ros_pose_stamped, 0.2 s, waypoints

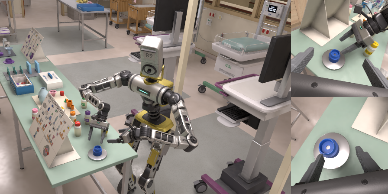R 483 -43 82, 54 25 -80, 42 -91 0, 70. L 470 112 191, 21 -87 -45, -97 -24 0, 110. Base. Camera 1434 1038 1159, -70 -54 -46, -65 76 10
right_pose: {position: {x: 0.4833, y: -0.0430, z: 0.0821}, orientation: {x: -0.927, y: -0.205, z: -0.308, w: 0.068}}
right_gripper: {position: 0.0704}
left_pose: {position: {x: 0.4704, y: 0.1119, z: 0.1907}, orientation: {x: 0.670, y: -0.526, z: 0.412, w: 0.323}}
left_gripper: {position: 0.1100}
base: {forward: 0.0000, left: 0.0000, turn_left: 0.000}

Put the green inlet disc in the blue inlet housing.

right_pose: {position: {x: 0.4743, y: -0.0862, z: 0.1078}, orientation: {x: -0.942, y: -0.128, z: -0.308, w: 0.042}}
left_pose: {position: {x: 0.4703, y: 0.1120, z: 0.1904}, orientation: {x: 0.670, y: -0.526, z: 0.411, w: 0.323}}
